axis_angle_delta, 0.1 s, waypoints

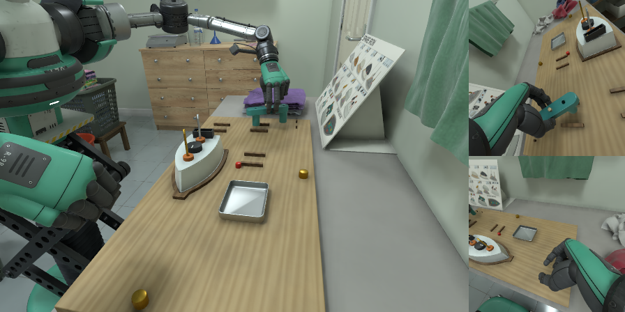R 420 -287 155, -17 57 -80, 98 2 -19, 7, tips 15 31 125, 15 63 125, 7 43 74, -10 40 66, -22 39 60. L 592 281 86, 1 -2 -100, -40 92 -2, 22, tips 15 -28 124, 24 -64 125, 6 -65 125, -10 -42 57, -22 -41 52. Base. Camera 669 -533 364, -21 85 -48, 98 21 -4

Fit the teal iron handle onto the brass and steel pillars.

right position: 0.0 0.0 0.0; rotation: 0.24 -0.11 -0.96 0.3; gripper: 0.7; thumb: 0.0 0.0 0.0; index: 0.0 0.0 0.0; middle: 0.0 0.0 0.0; ring: 0.0 0.0 0.0; little: 0.0 0.0 0.0
left position: -0.2 -0.4 2.0; gripper: 0.7; thumb: 0.4 -3.3 -1.4; index: -0.3 1.7 -0.6; middle: -0.1 1.7 -0.7; ring: 0.1 0.0 0.0; little: 0.0 -0.1 -0.1
base: 0.0 0.0 0.0
